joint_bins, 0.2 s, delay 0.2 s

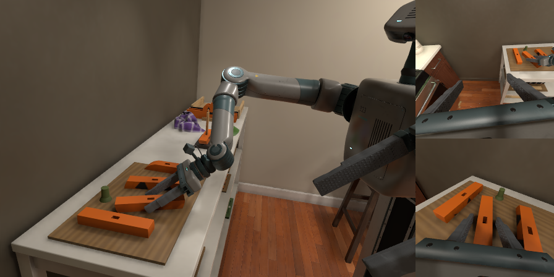R joints 97 12 -125 99 -154 61 113, 770 4 890, 81 12 -57, 15 -99 0, 65. L joints 11 74 38 138 83 -94 -145, 471 458 1183, 78 -9 -62, -10 -100 2, 128. Torso joints 677. Base. Camera 649 695 1356, -6 -94 -34, -100 4 6

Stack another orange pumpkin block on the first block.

128 128 128 128 129 128 127 59 128 128 128 128 128 128 128 255 128 128 128 128
